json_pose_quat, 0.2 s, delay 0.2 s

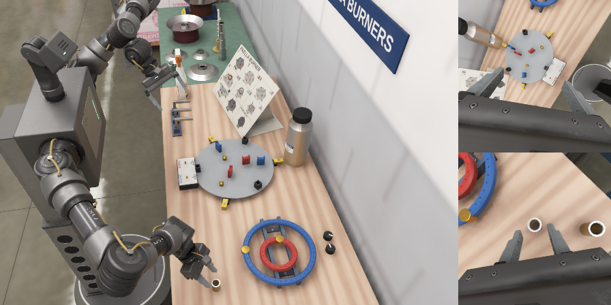R 472 -461 966, 44 -24 -87, -49 -87 -1, 47. L 419 88 1328, 45 -22 -87, -88 -25 -40, 110. Base. Camera 459 -1024 2138, 11 70 -71, 99 -16 -1
{"right": {"position": [0.472, -0.461, 0.966], "rotation": [0.062, 0.935, -0.245, 0.250], "gripper": 0.047}, "left": {"position": [0.419, 0.088, 1.328], "rotation": [0.060, -0.750, 0.609, -0.252], "gripper": 0.110}, "base": [0.000, 0.000, 0.000]}

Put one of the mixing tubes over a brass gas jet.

{"right": {"position": [0.481, -0.465, 0.947], "rotation": [0.067, 0.935, -0.244, 0.249], "gripper": 0.053}}
